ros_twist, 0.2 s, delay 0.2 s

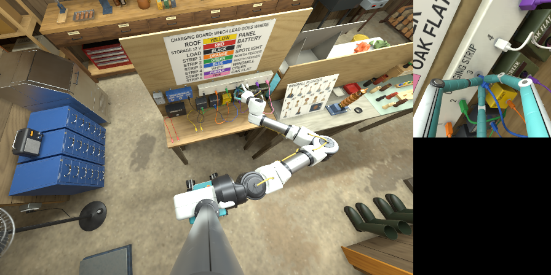R 668 -410 245, 87 1 -49, -49 -2 -87, 5, tips 0 -5 197, 10 5 198, -10 5 198. Base. Camera 37 -25 1048, 37 -8 -93, -24 -97 -1

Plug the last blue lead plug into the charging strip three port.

twist: {linear: {x: 0.012, y: -0.003, z: 0.003}, angular: {x: 0.00, y: 0.00, z: 0.00}}
gripper: {position: 0.023}
thumb: {thumb_x: 0.000, thumb_y: 0.011, thumb_z: -0.003}
index: {index_x: -0.020, index_y: -0.011, index_z: -0.015}
middle: {middle_x: 0.020, middle_y: -0.011, middle_z: -0.012}
cmd_vel: {linear: {x: 0.000, y: 0.000}, angular: {z: 0.00}}
